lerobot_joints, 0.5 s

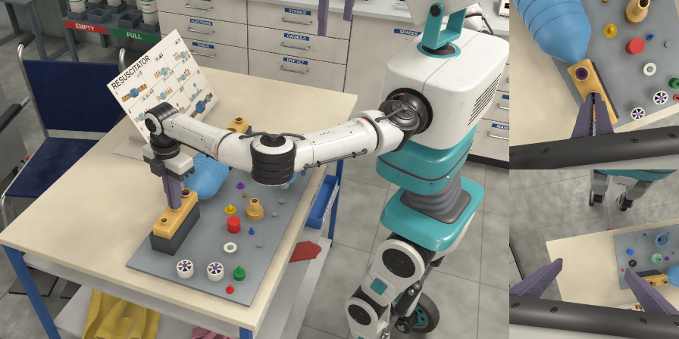R joints 140 23 -111 83 -45 98 -125, 426 -111 383, 0 0 -100, 0 100 0, 128. L joints 108 72 -113 73 -83 85 -88, 461 550 114, 0 0 -100, -100 -3 0, 5. Torso joints 401. Base. Camera -293 1119 984, 50 -59 -64, -77 -64 -1
{"right_j1.pos": 140.5, "right_j2.pos": 22.6, "right_j3.pos": -111.2, "right_j4.pos": 82.9, "right_j5.pos": -45.0, "right_j6.pos": 97.7, "right_j7.pos": -125.5, "right_grip.pos": 100, "left_j1.pos": 107.8, "left_j2.pos": 71.9, "left_j3.pos": -113.3, "left_j4.pos": 73.3, "left_j5.pos": -83.0, "left_j6.pos": 85.5, "left_j7.pos": -88.4, "left_grip.pos": 4, "t1.pos": 401.5, "forward.pos": 0.0, "left.pos": 0.0, "turn_left.pos": 0.0}

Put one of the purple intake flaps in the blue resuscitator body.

{"right_j1.pos": 140.5, "right_j2.pos": 22.7, "right_j3.pos": -111.2, "right_j4.pos": 82.9, "right_j5.pos": -45.0, "right_j6.pos": 97.7, "right_j7.pos": -125.5, "right_grip.pos": 100, "left_j1.pos": 107.8, "left_j2.pos": 71.9, "left_j3.pos": -113.3, "left_j4.pos": 73.3, "left_j5.pos": -83.0, "left_j6.pos": 85.4, "left_j7.pos": -88.4, "left_grip.pos": 13, "t1.pos": 401.5, "forward.pos": -0.2, "left.pos": 0.0, "turn_left.pos": 0.0}
